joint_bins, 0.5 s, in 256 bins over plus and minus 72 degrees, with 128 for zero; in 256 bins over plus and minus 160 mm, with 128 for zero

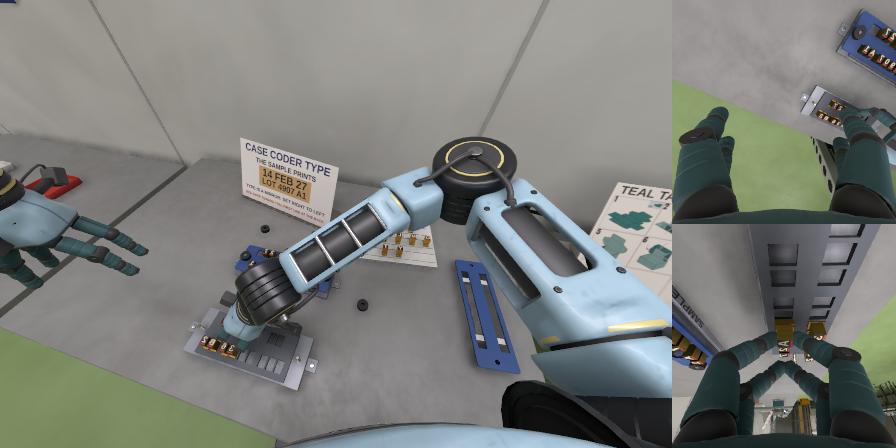R joints 96 5 -107 115 -114 53 145, 318 152 67, 18 44 -88, -91 42 2, 10, tips 19 -12 130, 19 14 131, -19 6 130, -19 -4 130. L joints 122 80 -100 117 -75 106 -51, 382 341 235, 0 0 -100, 0 -100 0, 112, tips 19 66 131, 19 -66 131, -19 -66 131, -19 66 131. Torso joints 701. Base. Camera 131 -11 540, 66 -11 -74, -17 -99 0

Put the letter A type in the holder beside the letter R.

125 127 125 126 123 127 129 0 128 128 129 128 127 128 128 128 128 128 128 128 128 128 128 128 128 128 128 255 128 128 128 128 128 128 128 128 128 128 128 128 128 128 128 128
